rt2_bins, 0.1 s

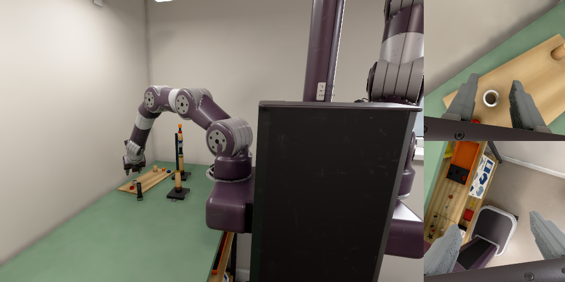R 286 -193 288, 24 36 -90, 51 -84 -20, 94. L 384 714 79, 51 44 -74, 65 -76 -1, 44. Base. Camera -539 104 504, 94 21 -25, 22 -98 0

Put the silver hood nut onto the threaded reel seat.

0 128 128 128 128 128 128 0 128 128 120 128 128 128 134 128 128 128
